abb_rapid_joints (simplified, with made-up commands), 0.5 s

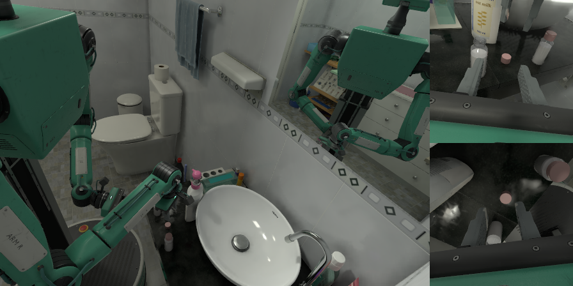R joints 16 12 -51 102 19 -99 77, 427 -18 100, 6 3 -100, -40 -91 -6, 40. L joints -16 17 -66 96 -91 -64 102, 298 11 75, 97 -6 -22, -6 -100 0, 50. Torso joints 739. Base. Camera 487 -559 852, 10 80 -60, 99 -3 13
T_ROB_R: MoveAbsJ [16.4,11.7,-51.1,102.3,18.8,-99.4,77.3], v10, fine, tool0;
T_ROB_R: g_MoveTo 39.8;
T_ROB_L: MoveAbsJ [-15.5,17.3,-66.4,95.6,-91.3,-63.9,101.9], v10, fine, tool0;
T_ROB_L: g_MoveTo 49.9;
Set_torso [738.6];
Set_base [0.0,0.0,0.0];

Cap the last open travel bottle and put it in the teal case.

T_ROB_R: MoveAbsJ [18.5,13.0,-57.8,97.6,19.7,-93.9,64.6], v80, fine, tool0;
T_ROB_L: MoveAbsJ [-14.0,22.8,-67.0,95.5,-93.4,-64.0,108.0], v100, fine, tool0;
